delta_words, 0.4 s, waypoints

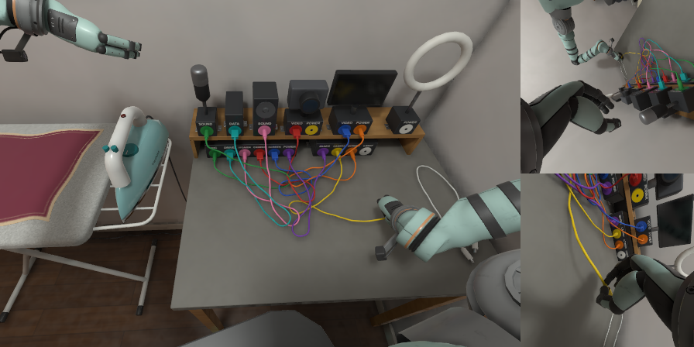R 342 552 297, 43 89 13, -20 -5 98, 0, tips 15 30 91, 16 45 92, 5 37 57. L -237 227 465, 45 53 72, -85 0 53, 20, tips 13 -23 105, 18 -55 105, 4 -56 105. Base. Head -19 46. Camera 607, 3 79 62, 100 -3 0

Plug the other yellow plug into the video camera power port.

R left 63 up 17 away 48 tipnear 2 ccw 27 tipleft 2 open 1t501506497i501495497m500500498 L right 0 open 1t500500500i500500500 B500500500
